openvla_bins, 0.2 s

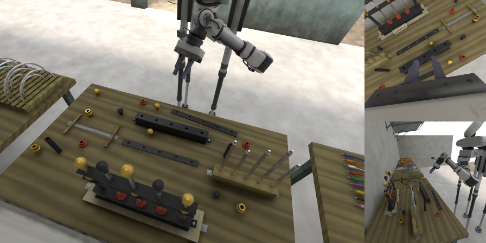R -11 -196 742, -42 87 26, -81 -49 33, 32. Base. Camera 1556, 5 -62 -78

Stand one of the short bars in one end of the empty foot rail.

140 148 118 124 109 107 74 128 128 128
